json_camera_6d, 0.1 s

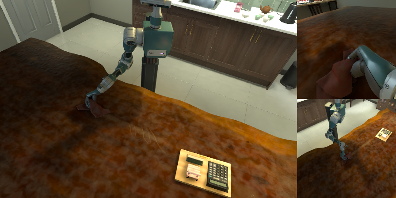R -431 55 1382, -15 98 12, -99 -16 6, 0, tips -13 47 115, 22 41 122, 9 57 128, -10 43 56, -22 42 50. Base. Camera 1840, 7 -70 -71
{"arm": {"position": [-0.431, 0.055, 1.382], "rotation": [-0.075, 0.113, -0.991, -0.986, -0.160, 0.057], "gripper": 0.000, "thumb": [-0.013, 0.047, 0.115], "index": [0.022, 0.041, 0.122], "middle": [0.009, 0.057, 0.128], "ring": [-0.010, 0.043, 0.056], "little": [-0.022, 0.042, 0.050]}, "base": [0.000, 0.000, 0.000]}

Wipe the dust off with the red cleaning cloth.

{"arm": {"position": [-0.377, 0.077, 1.367], "rotation": [0.066, 0.125, -0.990, -0.997, -0.029, -0.071], "gripper": 0.000, "thumb": [0.019, 0.082, 0.098], "index": [0.016, 0.026, 0.113], "middle": [0.004, 0.029, 0.110], "ring": [-0.010, 0.042, 0.056], "little": [-0.021, 0.041, 0.051]}, "base": [0.000, 0.000, -0.001]}
